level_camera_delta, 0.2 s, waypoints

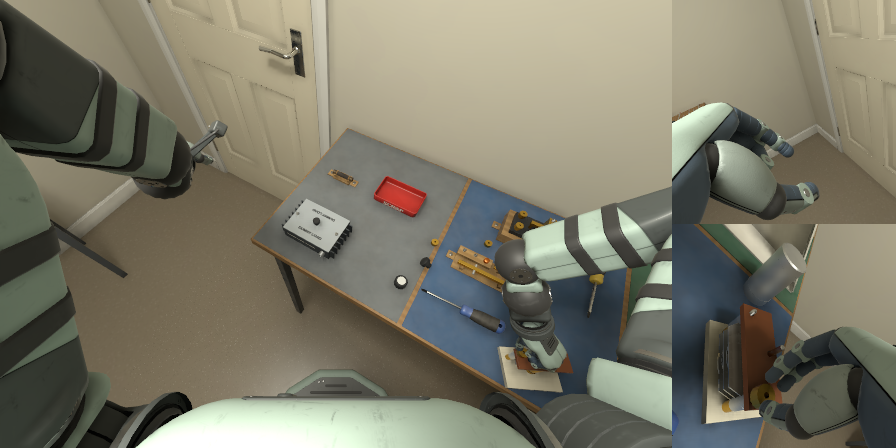R 389 654 100, 0 100 0, 70 0 -71, 13, tips 9 27 103, 20 51 104, 5 55 104, -8 35 47. L -263 416 417, 19 83 53, 81 18 -56, 18, tips 13 -18 105, 13 -61 106, 6 -37 62, -9 -34 55. Base. Head 0 58. Camera 746, 0 85 53, 100 0 0

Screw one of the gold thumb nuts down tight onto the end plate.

R500485500500500500508t501494500i500505500m500505500r500499502 L500500500500500500501t500500500i500499500m500500500r500500500 B500500500 E499499
